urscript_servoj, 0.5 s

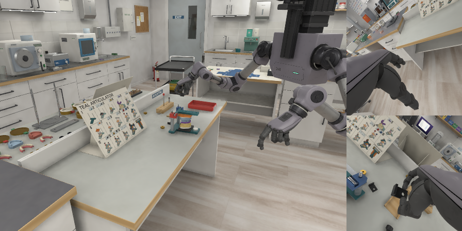R joints 8 38 112 17 -82 41, 509 -475 180, 8 1 -100, 87 -49 7, 11, tips 15 27 109, 22 62 110, 5 45 64, -12 43 57, -28 40 51. L joints 7 40 129 40 -89 16, 470 360 214, 0 0 -100, -98 17 0, 96, tips 15 10 124, 26 -103 125, 5 -104 125, -11 -40 66, -27 -37 59. Torso joints 733. Base. Camera 1119 964 650, -33 -87 -37, -93 36 0
servoj([0.1348, 0.6709, 1.9618, 0.2950, -1.4387, 0.7190]) # right
rq_move(225) # right
set_thumb([0.015, 0.027, 0.109]) # right
set_index([0.022, 0.062, 0.110]) # right
set_middle([0.005, 0.045, 0.064]) # right
set_ring([-0.012, 0.043, 0.057]) # right
set_little([-0.028, 0.040, 0.051]) # right
servoj([0.1228, 0.7055, 2.2441, 0.6948, -1.5518, 0.2762]) # left
rq_move(0) # left
set_thumb([0.015, 0.010, 0.124]) # left
set_index([0.026, -0.103, 0.125]) # left
set_middle([0.005, -0.104, 0.125]) # left
set_ring([-0.011, -0.040, 0.066]) # left
set_little([-0.027, -0.037, 0.059]) # left
set_torso([0.733])
set_base([0.000, 0.000, 0.0000])

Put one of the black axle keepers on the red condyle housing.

servoj([0.2498, 0.5296, 1.8916, 0.5016, -1.2774, 0.2117]) # right
rq_move(255) # right
set_thumb([0.016, 0.036, 0.106]) # right
set_index([0.021, 0.055, 0.106]) # right
set_ring([-0.012, 0.042, 0.057]) # right
set_little([-0.027, 0.040, 0.052]) # right
servoj([0.1229, 0.7060, 2.2436, 0.6960, -1.5509, 0.2767]) # left
set_middle([0.005, -0.105, 0.125]) # left
set_little([-0.027, -0.038, 0.059]) # left
set_base([0.000, 0.000, -0.0001])
